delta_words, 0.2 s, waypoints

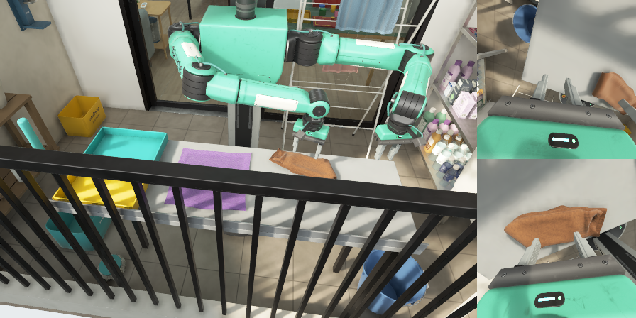R 252 759 801, 0 100 0, -91 0 42, 69. L 502 721 744, 0 100 0, -100 0 -8, 34. Base. Camera 829, 1 71 71, 100 -1 0

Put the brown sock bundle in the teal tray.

R right 0 tipaway 0 L left 1 near 1 tipaway 0 B500500500
